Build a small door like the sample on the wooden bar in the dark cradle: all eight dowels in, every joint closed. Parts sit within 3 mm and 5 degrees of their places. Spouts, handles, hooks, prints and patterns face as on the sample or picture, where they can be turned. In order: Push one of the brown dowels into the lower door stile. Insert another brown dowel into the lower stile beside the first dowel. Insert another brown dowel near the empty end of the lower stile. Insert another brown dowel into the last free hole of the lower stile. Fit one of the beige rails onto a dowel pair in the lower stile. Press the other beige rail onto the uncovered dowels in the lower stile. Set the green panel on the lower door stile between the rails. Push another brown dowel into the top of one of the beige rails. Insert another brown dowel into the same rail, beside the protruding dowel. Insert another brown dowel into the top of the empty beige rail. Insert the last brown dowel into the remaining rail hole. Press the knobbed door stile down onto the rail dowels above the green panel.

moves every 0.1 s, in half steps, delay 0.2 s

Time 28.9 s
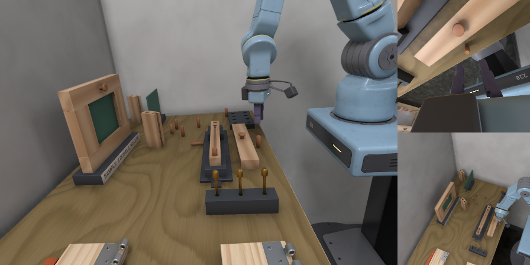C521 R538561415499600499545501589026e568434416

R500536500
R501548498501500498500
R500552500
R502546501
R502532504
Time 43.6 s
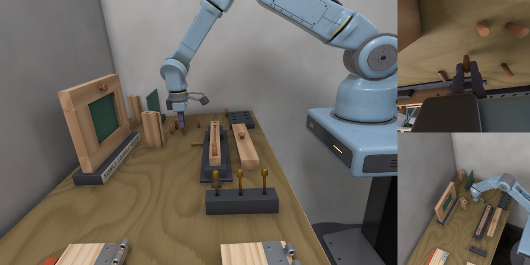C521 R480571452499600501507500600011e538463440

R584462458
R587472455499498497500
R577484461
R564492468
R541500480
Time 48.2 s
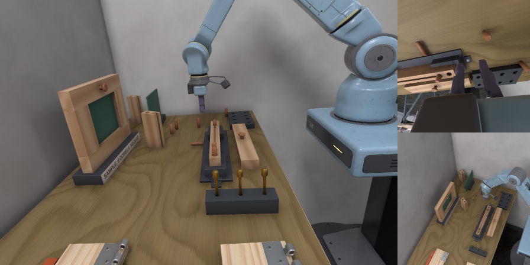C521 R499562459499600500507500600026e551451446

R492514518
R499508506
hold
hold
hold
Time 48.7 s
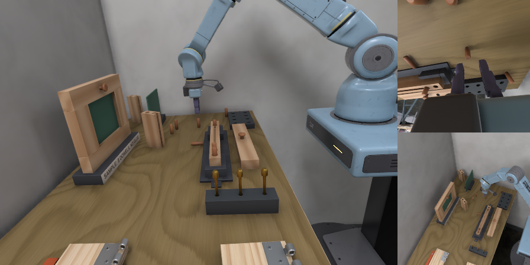C521 R494566471499600500507500600026e548456452

hold
R499508497
R499520497
R500534500
R501540503501500498500
R500534504
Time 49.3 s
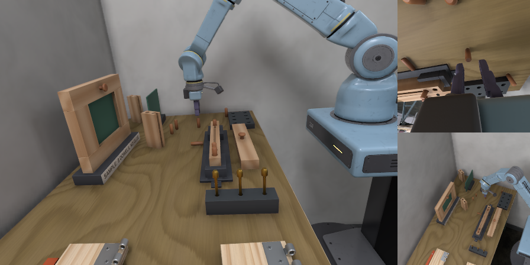C521 R494569471499600500507500600026e547457452

R498518503
R501508503
hold
hold
R500498500500500500474
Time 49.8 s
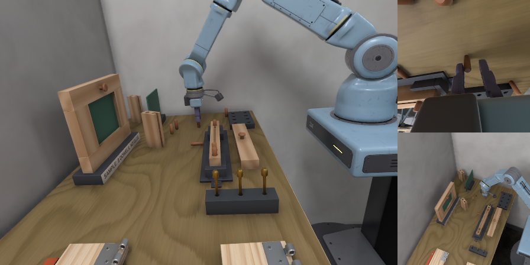C521 R494575472500600501507499600026e543462453

hold
R500500500
hold
hold
hold
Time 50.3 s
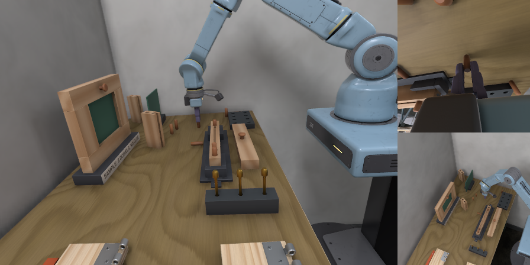C521 R494575472500600501507499600012e544462453

hold
hold
R500492500
R501480498
R505460491
R510448478
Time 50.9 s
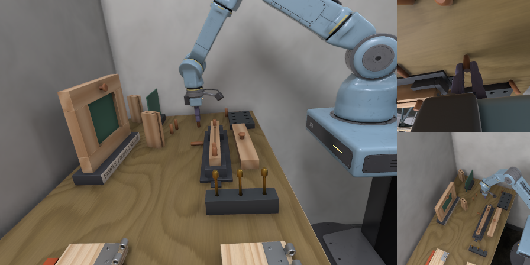C521 R494574472500600501507499600011e544461453

R523446456
R535452435
R543460421
R546470416500498500500
R541482424
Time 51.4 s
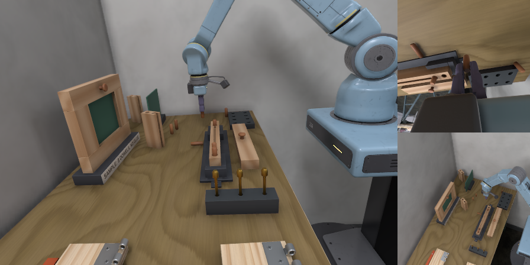C521 R500561461499600501507499600011e551450446

R532492440
R519502463
R510506483
R503506495
hold
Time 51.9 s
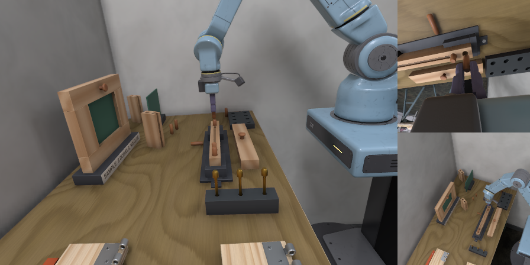C521 R509558445499600501507499600011e558442436

hold
R500500500
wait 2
R500508500
R501516503
R501520503
R500520500
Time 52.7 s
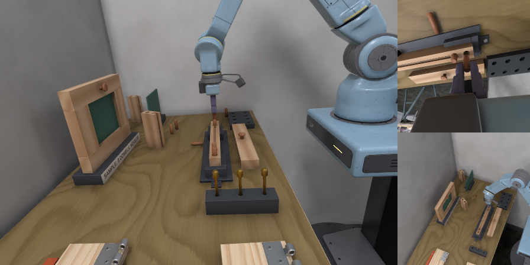C521 R509559444499600501507499600011e557443435

R500520500
R500522500
R500526500
R500528500
R500526500
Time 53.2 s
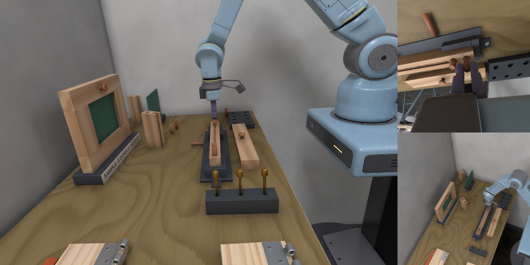C521 R509563445499600501507499600011e554445436

R500524500
R500520500
R500520500498500499500
hold
hold
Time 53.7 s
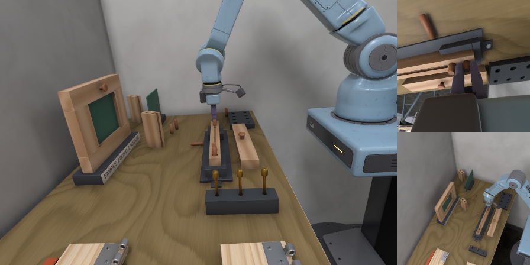C521 R509567445499600501507499600011e552447436

hold
R500510500498500499507
R500504500498500499510
R500502500
R502498501
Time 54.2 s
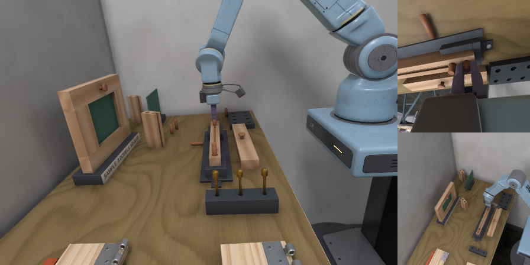C521 R509567445499600500507500600014e552447437

hold
hold
hold
R488498500
R478494499500500500527
R473486499
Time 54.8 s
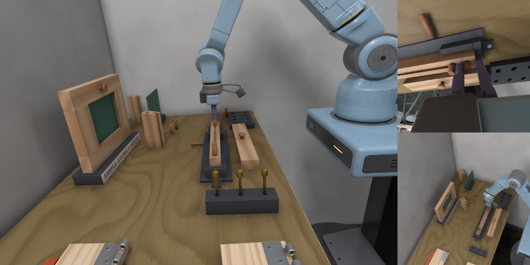C521 R509567445500600500507500600021e552447437

R472476496502502501500
R461460492502506501500
R447452488500512500500
R426452485500522500500
R407456482500532500500
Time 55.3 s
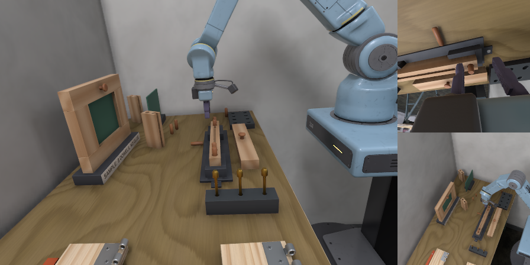C521 R501561444499600500509500600048e552447435

R397464476500534500500
R396468477500534500500
R396472477500534500500
R398476477499532502500
R410482481499526502500
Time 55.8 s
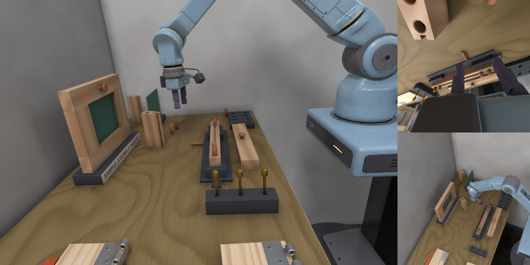C521 R480550439499600500532500595048e544453428

R424488484499518502500
R450498490
R472504493500502500500
R489504499
R497502501
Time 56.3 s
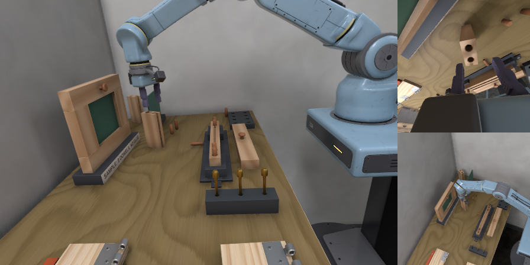C521 R456545433499600500554500584048e533469424

hold
hold
hold
R500508500
R500518500
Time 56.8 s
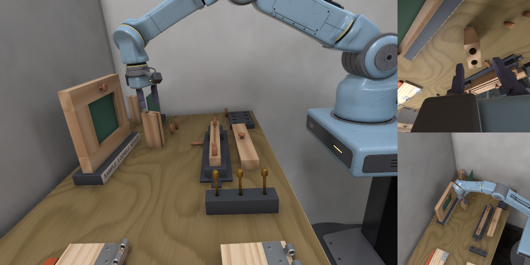C521 R454546433499600500554500584048e532470423

R502536501
R502548501
R502556501
R500558500
R502554501
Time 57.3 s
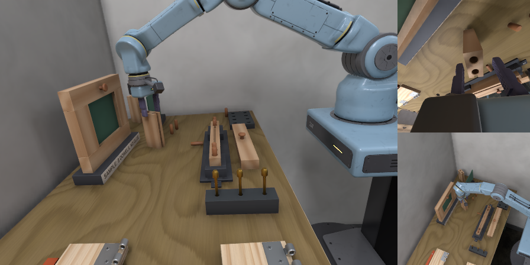C521 R454554433499600500554500584048e530473424

R502546504
R502530504
R502518504
hold
hold
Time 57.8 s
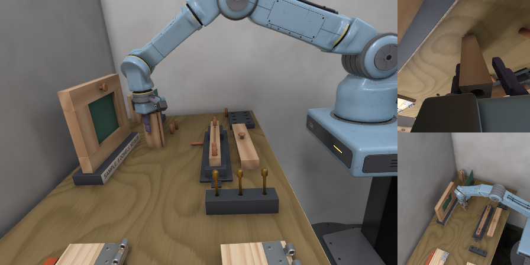C521 R454566434499600500554500584048e527479424

R500500500499500502460
R500500500499500502460
R500500500500502500460
R500500500500502500461
R500500500500500500500
